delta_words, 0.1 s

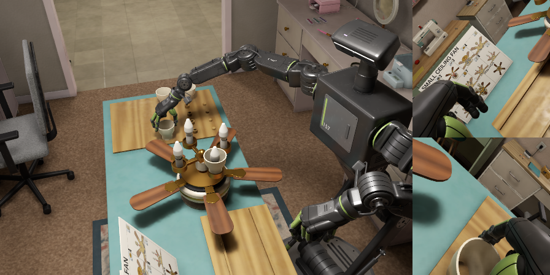R -222 1140 1505, 0 100 0, -95 0 -32, 72, tips 16 7 125, 23 96 127, 6 92 126, -10 40 63, -21 39 56. L 234 852 652, 0 100 0, 98 0 -18, 48, tips 15 -15 124, 24 -78 125, 6 -79 126, -9 -40 66, -22 -39 60. Base. Camera 1220, -2 63 78, 100 4 0

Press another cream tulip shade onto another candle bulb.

R right 1 up 33 near 4 tipaway 0 close 16t500520498i500496500m500484498r500500498l501501498 L right 0 open 1t500501500i500500500m500499500r500500500l500500499 B500500500
